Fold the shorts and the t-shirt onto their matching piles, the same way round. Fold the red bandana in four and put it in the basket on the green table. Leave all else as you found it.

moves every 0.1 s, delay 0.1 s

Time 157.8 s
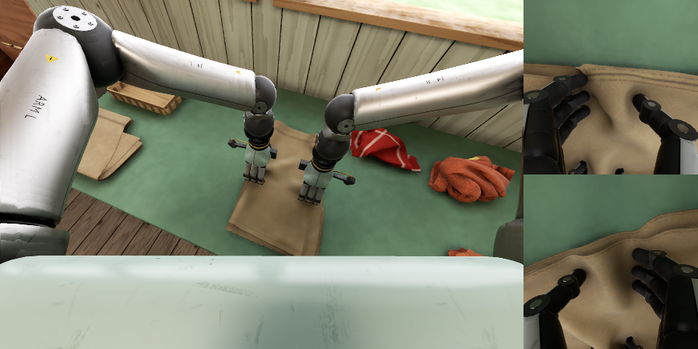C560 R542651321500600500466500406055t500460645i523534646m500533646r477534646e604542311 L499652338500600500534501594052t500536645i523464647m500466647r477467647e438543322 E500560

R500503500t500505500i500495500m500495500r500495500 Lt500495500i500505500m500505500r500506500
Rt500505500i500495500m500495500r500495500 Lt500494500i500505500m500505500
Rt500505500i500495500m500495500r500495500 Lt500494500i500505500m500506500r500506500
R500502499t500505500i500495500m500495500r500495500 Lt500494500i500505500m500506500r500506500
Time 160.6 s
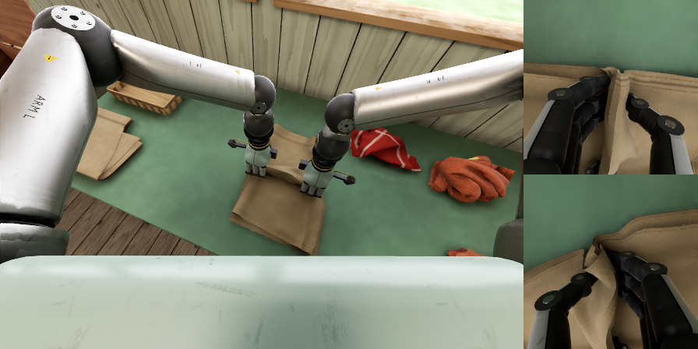C560 R542651321500600500466500406013t500477645i523503647m500508647r477504647e604542311 L500652338500600500534500594010t500522646i523491648m500494648r477495648e437543322 E500560

Li500503499m500503499r500504499
Rr500489494 L499502500t500486495i500507497m500508497r500509497
R501503499i500489495 Lt500476490i500512494m500513494r500514494
Rt500524488 Lt500469485i500516492m500516492r500517491
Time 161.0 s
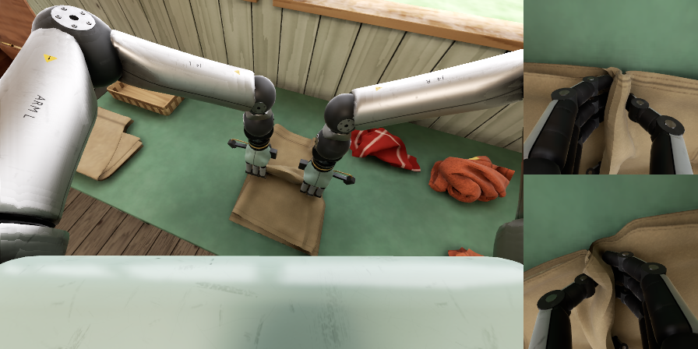C560 R542651322500600500466500406006t500482643i523499644m500506647r477500645e604542311 L500652338500600500534500594009t500522646i523494647m500495647r477497647e437543322 E500560

Lm500516492
R501502499
hold
L498503500
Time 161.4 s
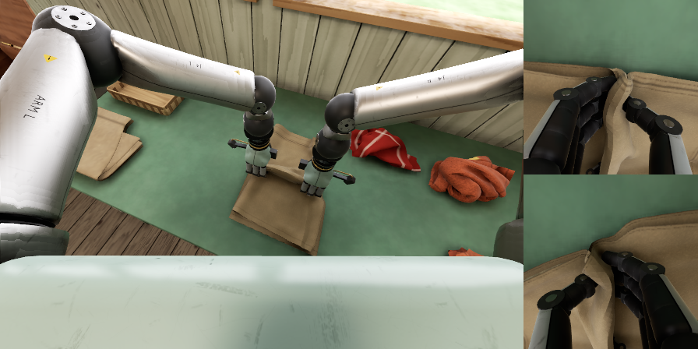C560 R542651321500600500466500406006t500482643i523499645m500506647r477500645e604541310 L500652338500600500534500594005t500518645i523498645m500495647r477501646e437543322 E500560

hold
hold
hold
R500503499 L499502499
hold
hold
L498503500
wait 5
R501502499
hold
L498502500
R500503498
hold
hold
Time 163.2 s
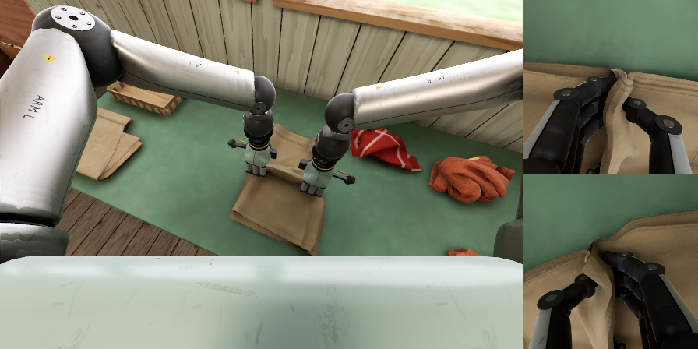C560 R542651321500600500466500406006t500482643i523499645m500506647r477500645e604542310 L500652338500600500534500594005t500518645i523498645m500495647r477501645e437543322 E500560

hold
hold
L499503499
R501502499
R501503499 L498502500
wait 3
R501498499 L498498500
R501494499 L498494500
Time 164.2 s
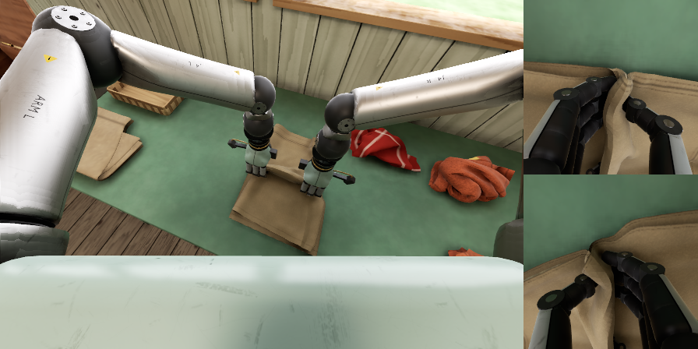C560 R542651321500600500466500406006t500482643i523499645m500506647r477500644e604542310 L500652338500600500534500594005t500518644i523498645m500495647r477501645e437543322 E500560

R500488499500501500500 L499487499
R500482498 L499481499
R500477498 L498477499500500501500
R500475498 L498475499m500517492
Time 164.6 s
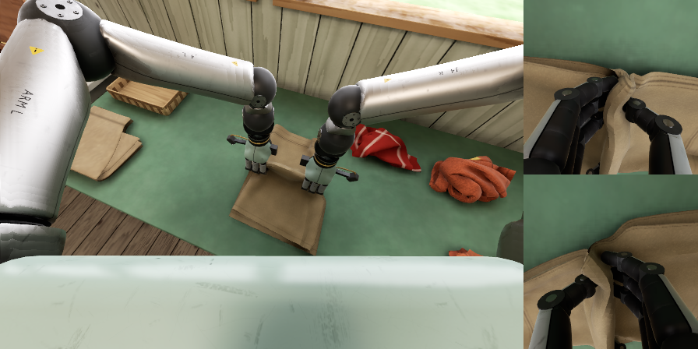C560 R542645321500600500466500406005t500483643i523498644m500505647r477500644e605539309 L500646337500600500534500594005t500517644i523499645m500495647r477502645e436540321 E500560

R500475499 L499475499
R500475499 L498475499
R500475499 L498474500
R500475499e500484495 L498473499
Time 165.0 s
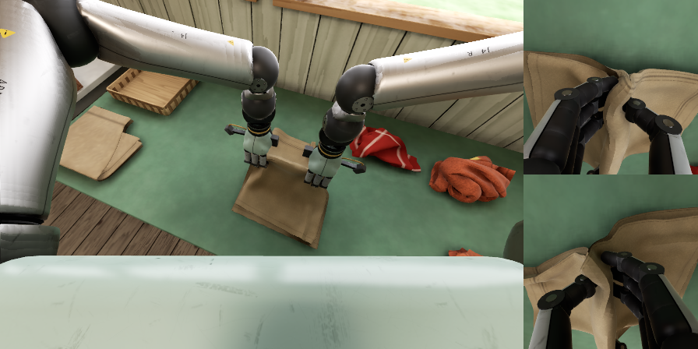C560 R542634321500600500466500406005t500483643i523498644m500505647r477500644e607533307 L500636337500600500535500594005t500517644i523500645m500495647r477502645e435534320 E500560

R500475499e499484495 L498474499
R500476499e501484494 L499475499e501478494
R500476499e499480493 L498474500e503473492
R500475499e498476492 L498473499e501476492
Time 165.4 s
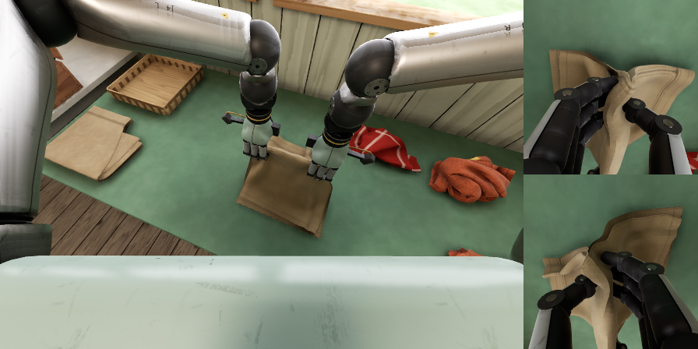C560 R542623321500600500465500406005t500483643i523498644m500505647r477500644e608525304 L500625337500600500535500594005t500517644i523500645m500495647r477502645e434526318 E500560

R500475498e497480492 L498474499
R499474499e500484492 L498474500
R499475499e500486492 L498474499e501481492
R500475499e499481490 L499474499e502476489
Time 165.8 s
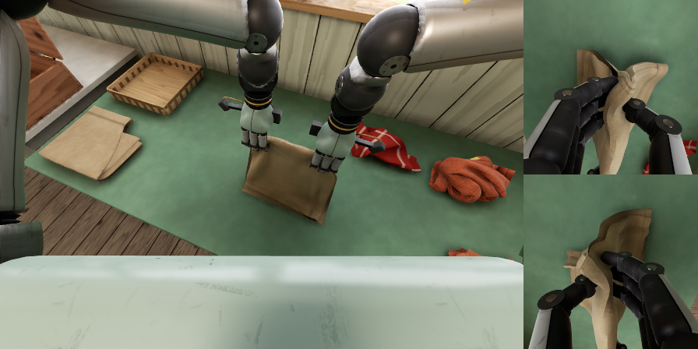C560 R542614321500600500466500406005t500483643i523498644m500505647r477500644e608516300 L500615337500600500535500594005t500517644i523500645m500495647r477502645e434517315 E500560

R500475499e497478489 L499474499e502479490
R500475499e497481490 L498474499e500484492
R500475499 L498474499
R500475499 L498474499
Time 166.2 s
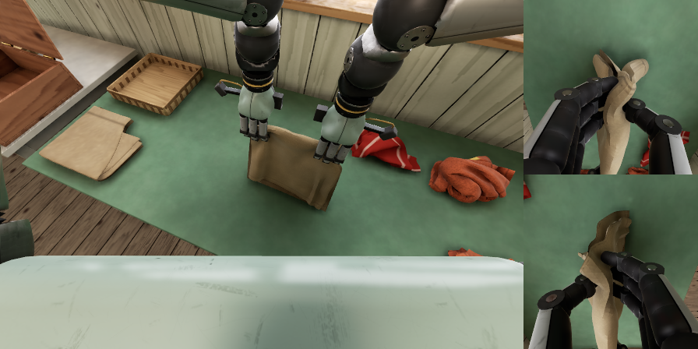C560 R542602321500600500466500406005t500483643i523498644m500505647r477500644e608508295 L499603337500600500535500594005t500517644i523500645m500495647r477502645e434508311 E500560

R500475499500501499500e497483489 L499474499e502483489
R499474499e494478486 L499474499e504478486
R499474499e495481487 L498474499e504481487
R500475499e498487490 L498474499e502486490
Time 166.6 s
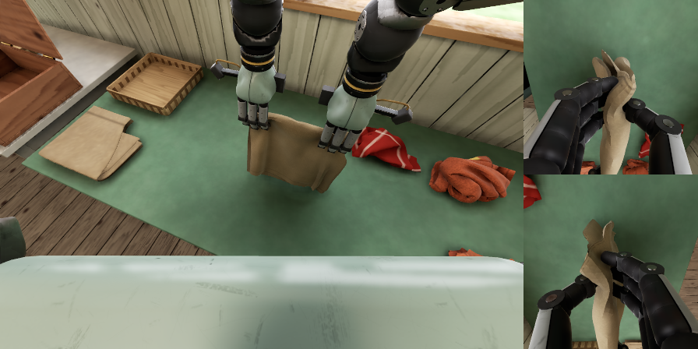C560 R542592321500600500465500406005t500483643i523498644m500505647r477500644e607501289 L500594337500600500535500594005t500517644i523500645m500494647r477502645e434500306 E500560

R500478499e498490492 L498476500
R500482500e496488491 L499480500
R499486500e495488491 L499485499
R499490499e496490492 L498490499e503492494
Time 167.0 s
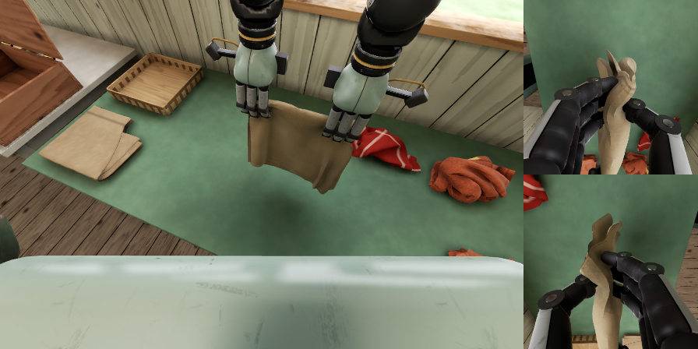C560 R542582321500600500465500406005t500483643i523498644m500505647r477500644e606495285 L500583338500600500535500594005t500517644i523500645m500494647r477502645e434495302 E500560

Re497494496 L498495499e503494495
R500498499 L498497499500500500500
R500499499
hold
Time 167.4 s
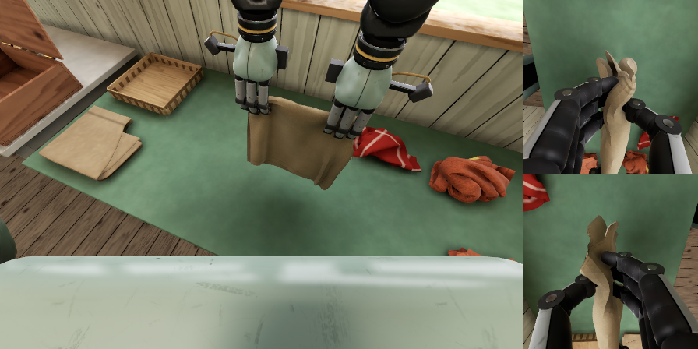C560 R542581321500600500465500406005t500483643i523498644m500505647r477500644e605492283 L500582338500600500535500594005t500517644i523500645m500494647r477502645e435493300 E500560

hold
hold
hold
hold
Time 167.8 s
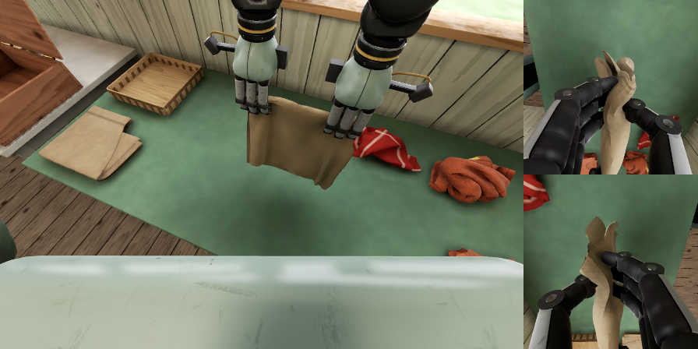C560 R542581321500600500465500406005t500483643i523498644m500505647r477500644e605492282 L500582337500600500535501594005t500517644i523500645m500494647r477502645e435493300 E500560

hold
hold
hold
hold
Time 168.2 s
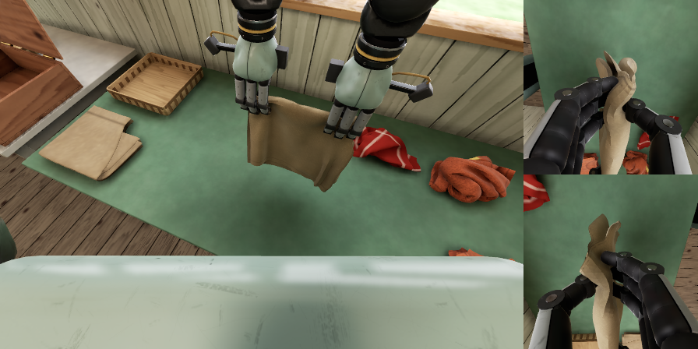C560 R542581321500600500465500406005t500483643i523498644m500505647r477500644e605492282 L500582337500600500535501594005t500517644i523500645m500494647r477502645e435493300 E500560

hold
hold
hold
hold
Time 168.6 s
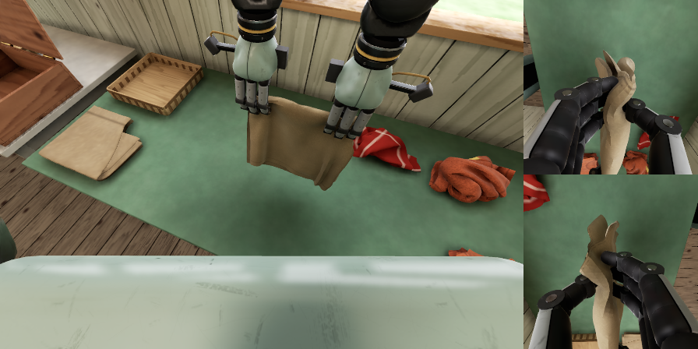C560 R542581321500600500465500406005t500483643i523498644m500505647r477500644e605492282 L500582337500600500535501594005t500517644i523500645m500494647r477502645e435493300 E500560

hold
hold
hold
hold
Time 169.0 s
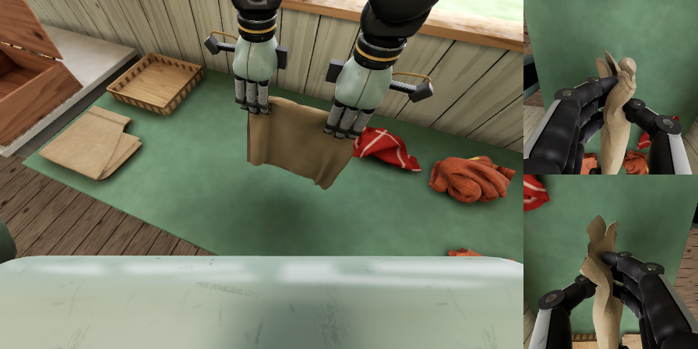C560 R542581321500600500465500406005t500483643i523498644m500505647r477500644e605492282 L500582337500600500535501594005t500517644i523500645m500494647r477502645e435493300 E500560

hold
hold
hold
hold
